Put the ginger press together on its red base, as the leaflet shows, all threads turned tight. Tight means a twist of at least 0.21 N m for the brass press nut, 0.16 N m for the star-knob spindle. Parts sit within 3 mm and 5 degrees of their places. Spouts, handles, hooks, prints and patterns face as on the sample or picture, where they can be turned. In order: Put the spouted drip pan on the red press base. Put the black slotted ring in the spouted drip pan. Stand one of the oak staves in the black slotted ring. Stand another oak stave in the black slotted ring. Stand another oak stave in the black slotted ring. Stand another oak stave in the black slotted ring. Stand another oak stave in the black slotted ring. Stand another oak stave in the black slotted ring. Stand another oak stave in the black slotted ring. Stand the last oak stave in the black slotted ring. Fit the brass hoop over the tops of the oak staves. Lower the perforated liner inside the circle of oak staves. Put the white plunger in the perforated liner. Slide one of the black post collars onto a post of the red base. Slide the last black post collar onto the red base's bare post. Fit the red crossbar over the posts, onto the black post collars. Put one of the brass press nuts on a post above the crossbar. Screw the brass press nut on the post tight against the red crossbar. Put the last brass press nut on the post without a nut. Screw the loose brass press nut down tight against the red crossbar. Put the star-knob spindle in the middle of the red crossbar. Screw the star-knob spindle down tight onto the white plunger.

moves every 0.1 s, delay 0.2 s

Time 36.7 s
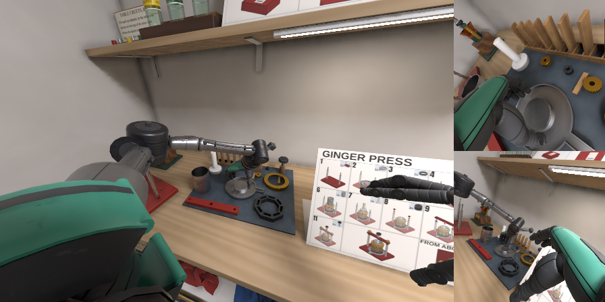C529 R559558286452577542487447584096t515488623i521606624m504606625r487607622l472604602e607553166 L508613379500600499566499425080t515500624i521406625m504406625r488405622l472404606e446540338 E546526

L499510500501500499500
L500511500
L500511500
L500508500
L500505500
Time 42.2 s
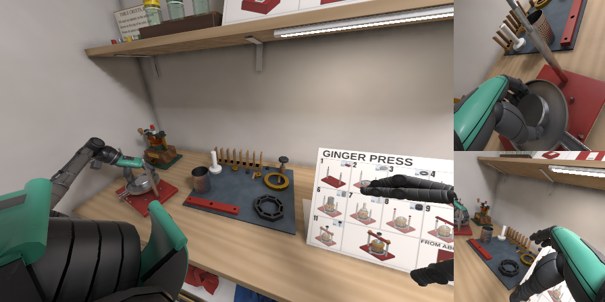C529 R559558285452577542487447584096t515488623i521606624m504606625r487607622l472604602e607552166 L397610382499600499410499456059t515489624i521415625m504414626r488421622l472420609e397564295 E546526

hold
hold
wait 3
L500497499
hold
hold
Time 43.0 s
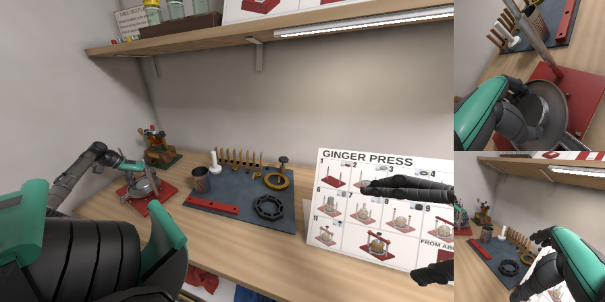C529 R559558285452577542487447584096t515488623i521606624m504606625r487607622l472604602e607552166 L397611381499600499410499457059t515489624i521415625m504414626r488421622l472420609e397564295 E546526

L501497500
hold
L500498500
L500500499501500500500
L500501499501501500500
L500502499501501500500
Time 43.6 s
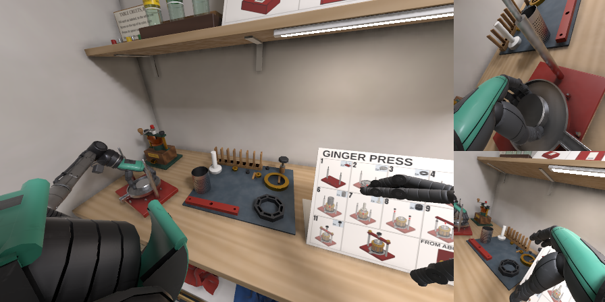C529 R559558285452577542487447584096t515488623i521606624m504606625r487607622l472604602e607552166 L397611381499600499410499457059t515489624i521415625m504414626r488421622l472420609e397564295 E546526

L501503499501501500500
L501504499
L500504500
L500502500
L500500500
